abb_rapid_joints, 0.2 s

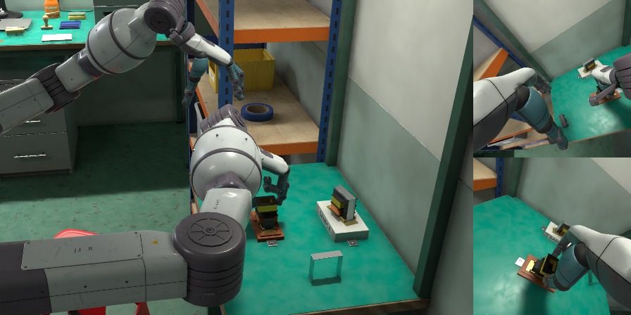R joints 123 13 -86 85 51 -88 81, 857 128 85, 0 0 -100, 99 -16 0, 29, tips 21 24 153, 22 91 155, 9 56 79. L joints 115 54 -47 104 66 -97 38, 779 319 303, 0 0 -100, -100 0 0, 119, tips 22 14 152, 30 -130 154, 6 -130 154. Torso joints 293. Camera 356 -954 841, 32 82 -47, 94 -35 2
T_ROB_R: MoveAbsJ [123.3,13.0,-85.9,85.4,51.0,-87.6,81.3], vmax, fine, tool0;
T_ROB_R: g_MoveTo 28.5;
T_ROB_R: Set_thumb [21.1,24.5,153.0];
T_ROB_R: Set_index [21.7,91.1,154.8];
T_ROB_R: Set_middle [8.6,55.6,79.0];
T_ROB_L: MoveAbsJ [115.4,54.5,-47.1,104.1,65.8,-97.5,38.1], vmax, fine, tool0;
T_ROB_L: g_MoveTo 119.0;
T_ROB_L: Set_thumb [21.5,13.7,151.9];
T_ROB_L: Set_index [29.9,-129.6,153.6];
T_ROB_L: Set_middle [5.8,-130.1,154.5];
Set_torso [292.8];

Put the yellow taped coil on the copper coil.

T_ROB_R: MoveAbsJ [123.0,13.1,-85.9,85.4,50.8,-87.4,81.3], vmax, fine, tool0;
T_ROB_R: g_MoveTo 13.1;
T_ROB_R: Set_thumb [22.3,41.3,150.0];
T_ROB_R: Set_index [23.7,75.1,151.8];
T_ROB_R: Set_middle [8.6,55.7,79.0];
